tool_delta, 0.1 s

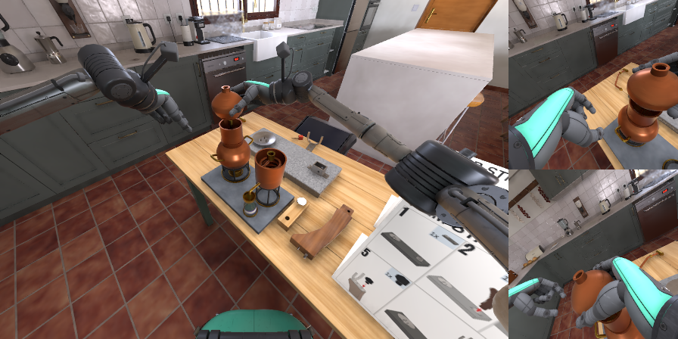R -80 228 504, -87 38 -32, -34 -1 94, 95, tips 14 -10 123, 20 102 126, 3 97 127, -12 97 122, -28 97 106. L -196 258 434, 37 91 19, 47 0 -88, 18, tips 15 -24 125, 15 -70 125, 7 -43 74, -10 -40 66, -22 -39 59. Base. Head 0 38. Camera 1291, 0 71 70, 100 0 0

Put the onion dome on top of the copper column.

R497500500500500500485t500525504i497486503m503485499r500500500l500501500 L500500500500500500501t500500500i500500500m500500500r500500500l500500500 B500500500
